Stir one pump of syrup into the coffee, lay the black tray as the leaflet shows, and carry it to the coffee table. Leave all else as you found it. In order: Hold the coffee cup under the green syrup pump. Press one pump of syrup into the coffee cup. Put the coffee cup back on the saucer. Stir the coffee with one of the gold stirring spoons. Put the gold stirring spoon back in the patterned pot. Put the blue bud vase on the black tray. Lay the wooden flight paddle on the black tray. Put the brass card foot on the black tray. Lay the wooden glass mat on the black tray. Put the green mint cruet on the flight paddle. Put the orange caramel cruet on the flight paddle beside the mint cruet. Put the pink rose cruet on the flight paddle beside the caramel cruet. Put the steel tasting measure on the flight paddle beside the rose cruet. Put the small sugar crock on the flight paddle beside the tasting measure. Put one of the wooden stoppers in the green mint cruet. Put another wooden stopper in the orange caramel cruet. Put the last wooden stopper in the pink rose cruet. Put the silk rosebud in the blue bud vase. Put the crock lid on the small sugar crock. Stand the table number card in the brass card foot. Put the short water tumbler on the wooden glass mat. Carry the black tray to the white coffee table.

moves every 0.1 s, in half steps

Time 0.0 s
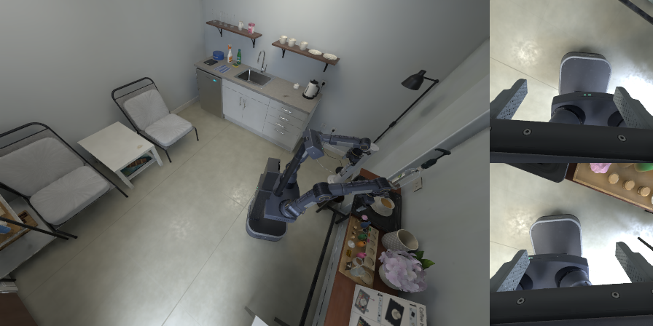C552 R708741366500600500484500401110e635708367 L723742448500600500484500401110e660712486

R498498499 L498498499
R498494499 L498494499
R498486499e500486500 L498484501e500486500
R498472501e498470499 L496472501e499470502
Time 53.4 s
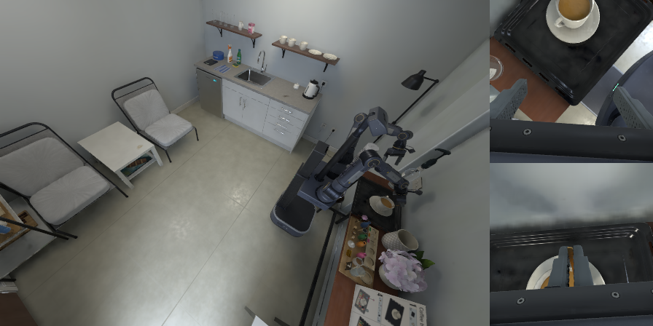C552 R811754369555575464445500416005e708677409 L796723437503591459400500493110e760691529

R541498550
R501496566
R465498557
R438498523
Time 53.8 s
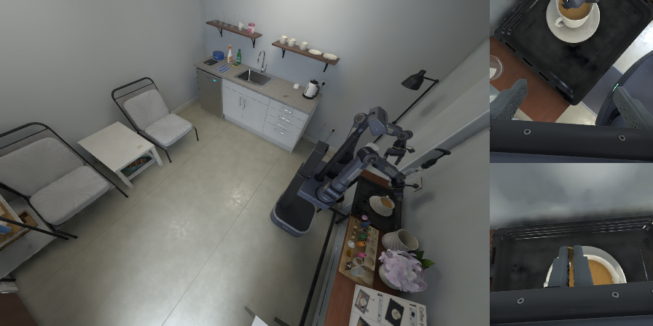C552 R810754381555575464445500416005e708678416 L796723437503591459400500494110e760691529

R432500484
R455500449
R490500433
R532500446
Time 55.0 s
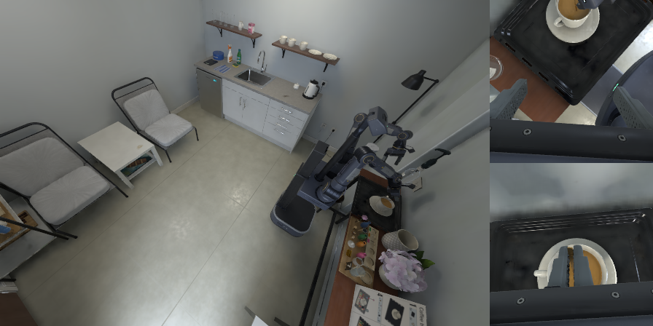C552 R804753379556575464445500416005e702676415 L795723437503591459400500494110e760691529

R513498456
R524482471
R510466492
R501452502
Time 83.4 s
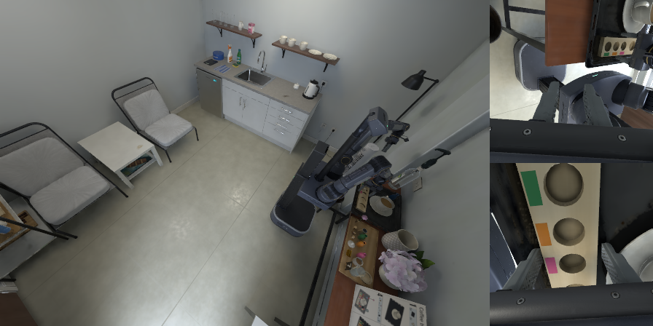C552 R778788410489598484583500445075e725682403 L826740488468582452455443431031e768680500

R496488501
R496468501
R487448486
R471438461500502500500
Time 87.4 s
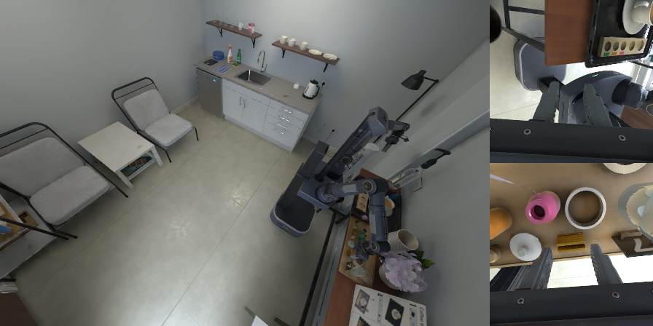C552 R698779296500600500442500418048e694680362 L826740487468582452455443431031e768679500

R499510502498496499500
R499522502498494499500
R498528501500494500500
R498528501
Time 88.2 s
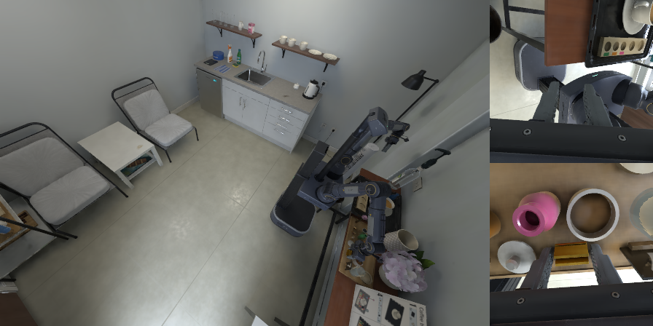C552 R698788296500600500445500416048e698682358 L826740487468582452455443431031e768679500

hold
R498500501498500499460
R498500501500500500460
R498498499500500500460
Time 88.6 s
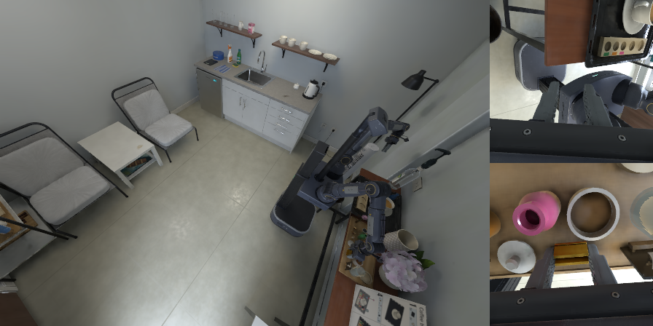C552 R698788296500600500445500416040e698682359 L826740487468582452455443431031e768679500

R500498500500500500460
R499494502
R498476501
R499454502
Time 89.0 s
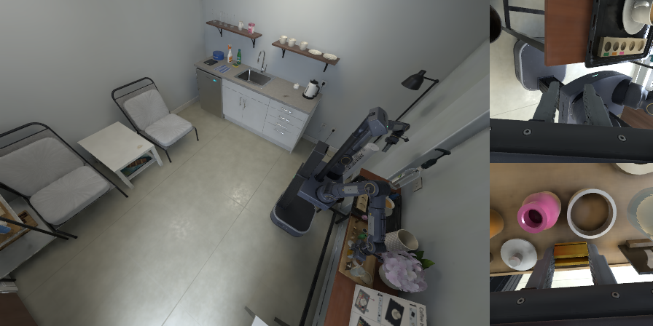C552 R698785296500600500445500416040e697681360 L826740487468582452455443431031e768680500

R513438514
R528430528
R548438546
R565450560
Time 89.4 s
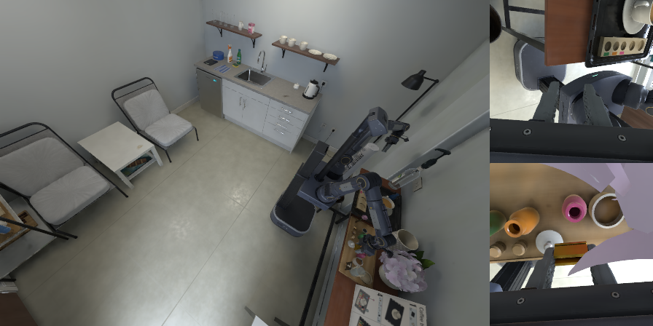C552 R706771303500600499445499416040e686677368 L826740487468582452455443431031e768679500

R575456569
R575462571
R578468572501500498500
R577478571
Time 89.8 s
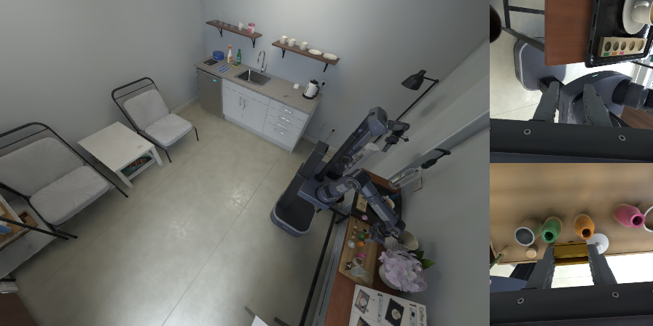C552 R723764318500600499445499416040e673678371 L826740487468582452455443431031e768680500

R578486572
R580494574
R582500575e553488520
R580508574
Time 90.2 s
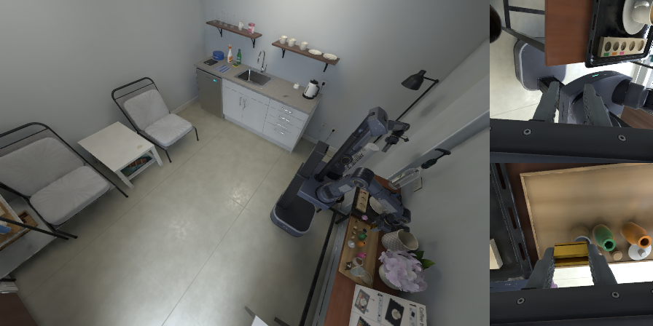C552 R741763333500600499445499416040e679676373 L826740487468582452455443431031e768679500

R578518572
R575528569
R574540567
R572548566
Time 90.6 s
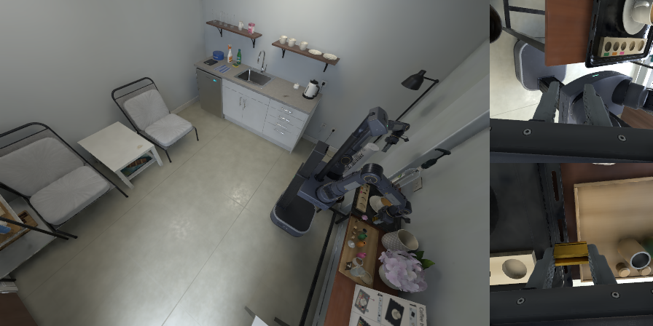C552 R758771348500600499445499416040e695675380 L826740488468582452455443431031e768679500

R567554561
R564556558
R550548546
R535534532
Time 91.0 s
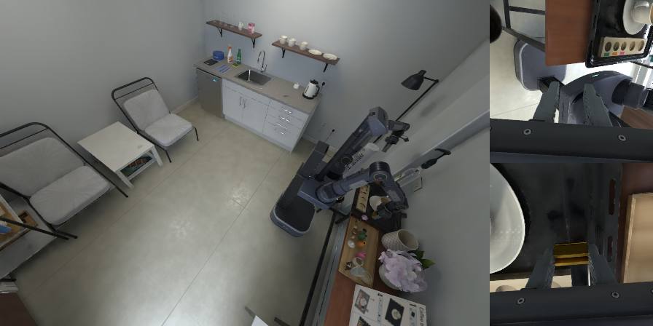C552 R771782360500600499445499416040e712677386 L826740488468582452455443431031e768679500

R517516515e528508513
hold
hold
hold
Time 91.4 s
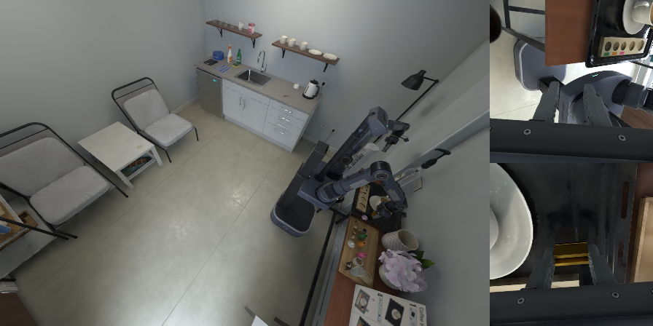C552 R772783361500600499445500416040e715678388 L826740488468582452455443431031e768679500

hold
hold
R497498497
hold
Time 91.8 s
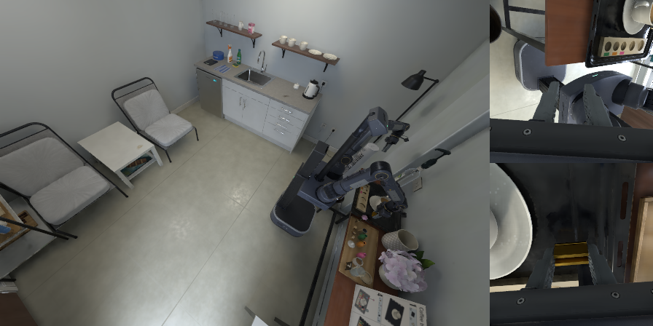C552 R772783361500600500445500416040e715678388 L826740488468582452455443431031e768679500

hold
hold
R496508501
R496518501
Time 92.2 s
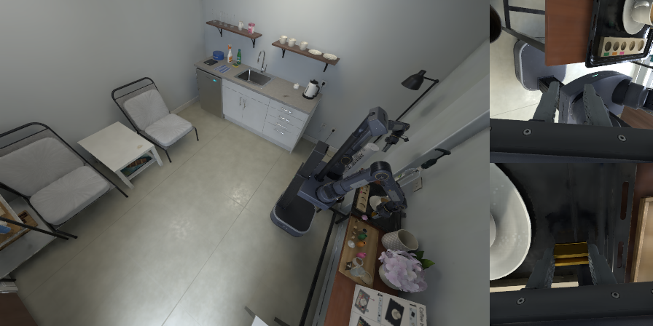C552 R772784361500600499445500416040e715678388 L826740488468582452455443431031e768679500

R496522499
R496520499
R496518501
R496516501500500500510
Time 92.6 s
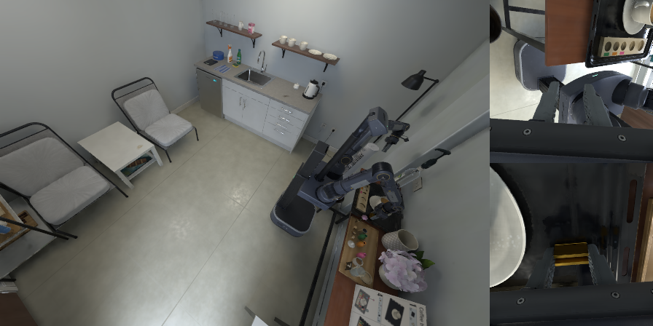C552 R772789361500600500445500416040e718679388 L826740488468582452455443431031e768679500

R498508499500500500507
R498502499
hold
hold
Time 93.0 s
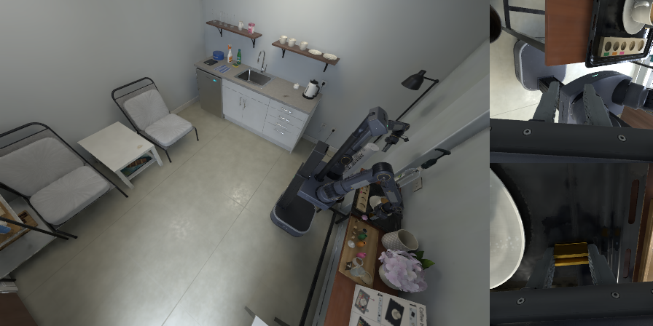C552 R772790361500600500445500416041e719679387 L826740488468582452455443431031e768679500

hold
hold
hold
R498494499
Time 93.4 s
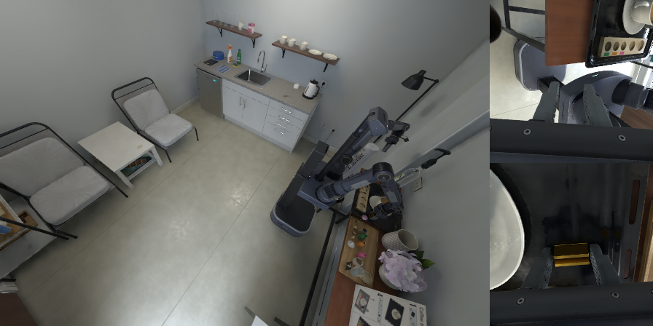C552 R772790361500600500445500416047e719679387 L826740488468582452455443431031e768679500

R498476499
R496456499
R486440492501498498500
R473432485499498498472
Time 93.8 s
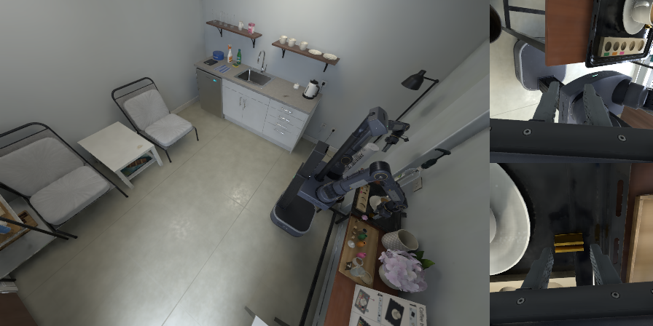C552 R770780360501600500446500416047e713677387 L826740488468582452455443431031e768679500

R446438468497498495500
R423454453496498493500
R411462446494498490500
R411462446494498490500
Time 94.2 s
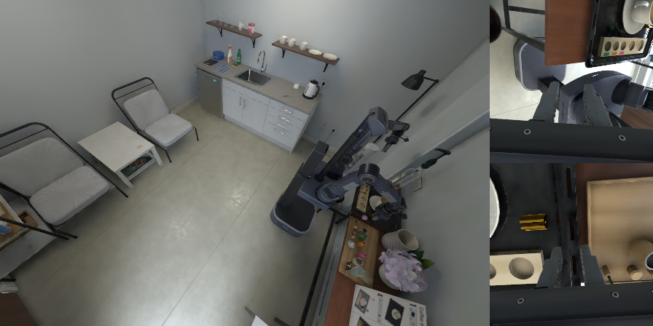C552 R755769350507600496447501415019e689674380 L826740488468582452455443431031e768679500

R413464446496496493500
R413464444496496493500
R414464441494498492500
R418462435494498490500e369578439
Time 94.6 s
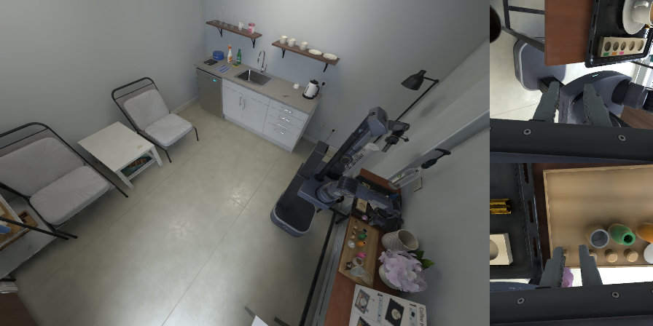C552 R737762338514599493449501414019e658684364 L826740487468582452455443431031e769680499

R422460432494498490500e390574463
R427458430492496490500e411566483
R430458426492496492500e429556496
R431456422492498490500e444548502
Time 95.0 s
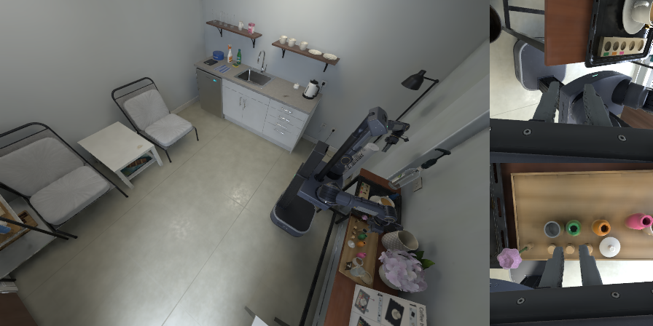C552 R722753323522597489452501412019e638699359 L826740488468582452455443431031e769680499

R438458420494498490500e458538502
R443458417492496490500e470532496
R445458416492496490500e479526493
R446456414492496490500e487522488
